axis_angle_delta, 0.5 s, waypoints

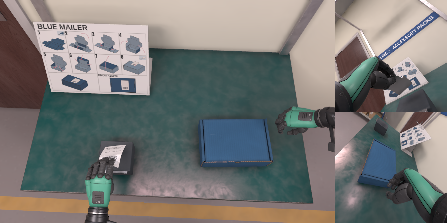R 606 -166 911, -1 0 -100, 39 92 0, 11, tips 15 34 124, 21 60 125, 4 60 125, -12 60 122, -27 62 109. L 520 441 958, 88 -11 -46, -45 6 -89, 0, tips 15 -42 124, 20 -54 125, 3 -52 125, -13 -49 121, -28 -50 109. Base. Camera 297 270 1848, 40 -2 -91, -6 -100 0

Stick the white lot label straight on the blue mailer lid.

right position: 0.0 0.1 -0.1; rotation: -0.98 0.21 -0.07 0.3; gripper: 1.2; thumb: 0.0 0.0 0.0; index: 0.0 0.0 0.0; middle: 0.0 0.1 0.0; ring: 0.0 0.0 0.0; little: 0.0 0.0 0.0
left position: 1.4 -10.1 1.0; rotation: -0.01 -0.89 -0.46 0.5; thumb: 0.1 -0.3 -0.1; index: 0.0 0.4 -0.1; middle: 0.1 0.1 0.0; ring: 0.1 0.1 -0.1; little: 0.0 -0.2 0.0
base: 0.0 0.0 0.0
